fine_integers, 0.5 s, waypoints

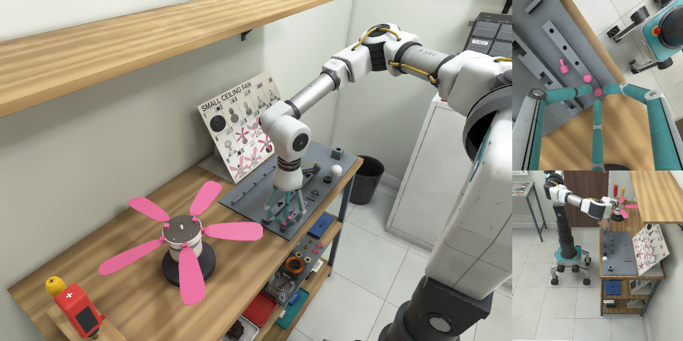R 418 -104 850, 0 -1 -100, -41 91 0, 20, tips 0 -16 200, 14 8 199, -14 8 199. Base. Camera 95 470 1544, 47 -63 -61, -80 -60 0
41825,-10419,85004,6517,-30704,74,1971,0,-1650,19958,1382,806,19938,-1409,813,19921,0,0,0

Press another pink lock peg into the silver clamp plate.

41863,-10302,83747,6516,-30709,72,1987,0,-1622,20003,1406,832,19948,-1414,827,19916,-2,2,0
